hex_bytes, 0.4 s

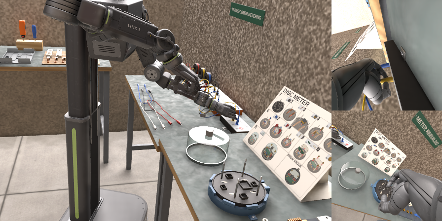R 99 379 994, 1 100 0, 100 -1 1, 12, tips 14 22 91, 14 57 92, 5 37 62, -8 34 55, -18 33 50. L 424 682 1516, 87 45 22, -34 20 92, 0, tips 10 -31 89, 15 -48 91, 5 -38 53, -8 -36 47, -18 -35 43. Base. Camera 731, 3 40 91, 100 -8 0

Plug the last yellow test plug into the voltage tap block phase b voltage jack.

7FE813807800800800DAA8008008008008008008008008008008008008008008007997E47D779174292DFFF7F87EF7F97FF8067F3800800800800800800800800800800800800
